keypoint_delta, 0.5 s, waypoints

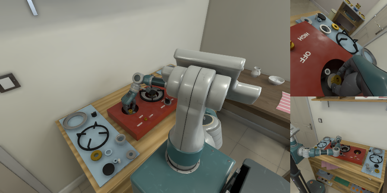R -123 655 700, -1 100 -1, -75 -2 -67, 11, tips 16 28 124, 15 63 125, 7 45 70, -10 42 62, -22 40 56. Base. Camera 1558, -2 61 79, 100 4 0

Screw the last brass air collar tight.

R500500500504499502498499496t488499500i511502500m500500499r500500500l500500500 B500500500
